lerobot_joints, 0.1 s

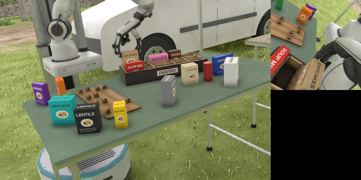R joints -59 22 107 -42 106 136, 304 304 148, -1 -1 -100, -30 -95 1, 90, tips 21 11 177, 33 123 178, 9 123 178, -14 60 80, -31 60 73. Torso joints 516. Base. Camera 1697 -414 491, -83 43 -34, 50 86 -12
{"j1.pos": -58.9, "j2.pos": 22.1, "j3.pos": 107.2, "j4.pos": -41.7, "j5.pos": 105.8, "j6.pos": 135.8, "grip.pos": 66, "thumb_x.pos": 21.5, "thumb_y.pos": 11.1, "thumb_z.pos": 176.7, "index_x.pos": 33.3, "index_y.pos": 122.8, "index_z.pos": 178.2, "middle_x.pos": 9.3, "middle_y.pos": 122.8, "middle_z.pos": 177.8, "ring_x.pos": -14.0, "ring_y.pos": 60.2, "ring_z.pos": 79.7, "little_x.pos": -31.2, "little_y.pos": 59.7, "little_z.pos": 72.5, "t1.pos": 515.6, "forward.pos": 0.0, "left.pos": 0.0, "turn_left.pos": 0.0}

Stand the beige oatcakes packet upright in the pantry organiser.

{"j1.pos": -58.9, "j2.pos": 24.3, "j3.pos": 107.8, "j4.pos": -40.0, "j5.pos": 102.2, "j6.pos": 137.9, "grip.pos": 55, "thumb_x.pos": 21.7, "thumb_y.pos": 30.5, "thumb_z.pos": 175.8, "index_x.pos": 32.6, "index_y.pos": 113.3, "index_z.pos": 178.2, "middle_x.pos": 9.1, "middle_y.pos": 112.3, "middle_z.pos": 176.7, "ring_x.pos": -14.2, "ring_y.pos": 60.4, "ring_z.pos": 79.4, "little_x.pos": -30.7, "little_y.pos": 59.7, "little_z.pos": 72.6, "t1.pos": 515.6, "forward.pos": 0.0, "left.pos": 0.0, "turn_left.pos": 0.0}
